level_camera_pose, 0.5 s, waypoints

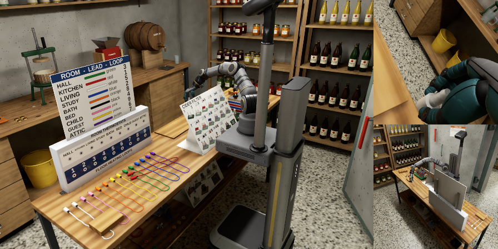R -9 714 1842, -1 99 -10, -99 0 15, 15, tips 13 26 104, 20 53 105, 5 54 105. Base. Camera 823, -2 44 90, 100 4 0
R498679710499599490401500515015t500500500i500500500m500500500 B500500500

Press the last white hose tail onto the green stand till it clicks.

R542673741497600493410500543001t502513496i499493498m500492497
